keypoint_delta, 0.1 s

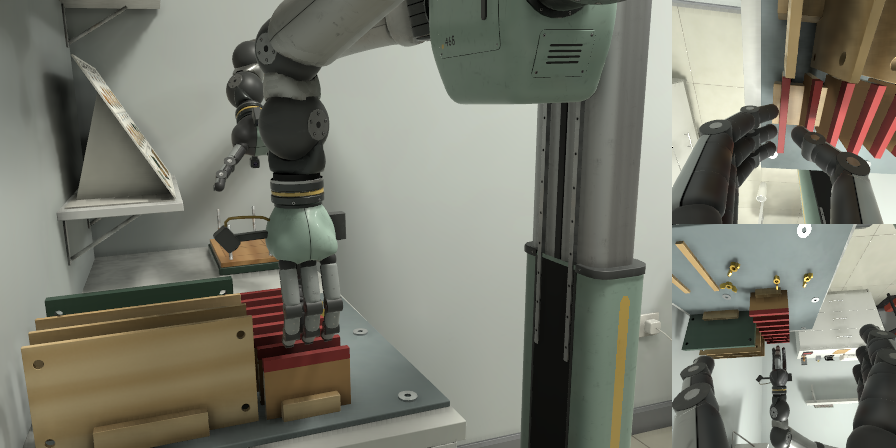R -131 142 1055, 21 70 -68, 95 1 31, 126, tips 0 -83 141, 23 82 142, 0 82 142, -23 82 142. L -45 258 652, 1 100 1, -31 -1 95, 14, tips 0 17 144, 23 -15 146, 0 -15 146, -23 -15 146. Base. Camera 1236, -1 21 98, 100 3 0

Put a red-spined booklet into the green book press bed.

R500500500t500500500i500500500m500500500r500500500 L501511499499499504501499496t500500500i500498500m500498500r500498500 B500500500
